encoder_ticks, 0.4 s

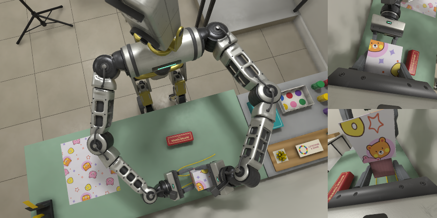R joints 69 27 -78 57 -31 59 -90, 564 -20 92, 1 96 -29, 100 -1 0, 59. L joints 94 18 -89 60 -62 72 -52, 565 5 165, 0 -55 -84, -100 1 0, 69. Torso joints 364. Base. Camera 412 -105 940, -21 6 -97, 30 95 0
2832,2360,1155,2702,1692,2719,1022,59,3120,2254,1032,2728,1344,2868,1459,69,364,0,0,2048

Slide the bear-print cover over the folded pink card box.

2831,2360,1155,2702,1692,2719,1021,54,3107,2257,1030,2737,1338,2855,1457,65,364,0,0,2048
